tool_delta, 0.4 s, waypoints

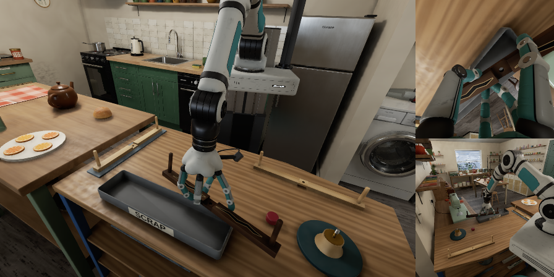R -6 412 376, -5 99 -13, -65 -14 -75, 25, tips 0 -22 146, 89 -29 145, 10 17 146, -10 17 145, -89 -29 145. Camera 510, 2 52 85, 100 -4 0

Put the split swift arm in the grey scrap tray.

R418551508497499482485t500532478i500500500m504473487r495476489l500500500
